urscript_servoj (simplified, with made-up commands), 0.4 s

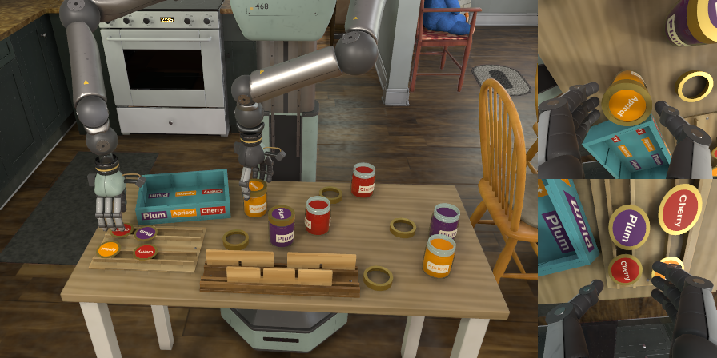R joints 74 59 -113 84 -50 -5 112, 486 -435 871, 4 1 -100, 100 4 4, 70, tips 0 -45 145, 23 43 147, 0 43 147, -23 43 147. L joints 72 -3 -111 90 -71 -16 -17, 353 -70 899, -4 2 -100, 94 -34 -4, 81, tips 0 50 145, 23 -48 147, 0 -49 147, -23 -48 147. Torso joints 912. Base. Camera 1536 79 1703, -83 -8 -55, -8 100 -2
right: servoj([1.2831, 1.0290, -1.9678, 1.4579, -0.8706, -0.0944, 1.9592])
right: rq_move(113)
right: set_thumb([0.000, -0.045, 0.145])
right: set_index([0.023, 0.043, 0.147])
right: set_middle([0.000, 0.043, 0.147])
right: set_ring([-0.023, 0.043, 0.147])
left: servoj([1.2589, -0.0572, -1.9414, 1.5658, -1.2365, -0.2769, -0.2883])
left: rq_move(92)
left: set_thumb([0.000, 0.050, 0.145])
left: set_index([0.023, -0.048, 0.147])
left: set_middle([0.000, -0.049, 0.147])
left: set_ring([-0.023, -0.048, 0.147])
set_torso([0.912])
set_base([0.000, 0.000, 0.0000])

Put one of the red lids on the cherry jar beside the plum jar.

right: servoj([1.2064, 0.9750, -1.9733, 1.3749, -0.7986, -0.0873, 1.9512])
right: rq_move(112)
right: set_index([0.023, 0.044, 0.147])
left: servoj([1.3221, 0.0722, -1.8905, 1.7752, -1.2199, -0.3159, -0.0309])
left: rq_move(71)
left: set_thumb([0.000, 0.055, 0.145])
left: set_index([0.023, -0.054, 0.147])
left: set_middle([0.000, -0.054, 0.147])
left: set_ring([-0.023, -0.054, 0.147])
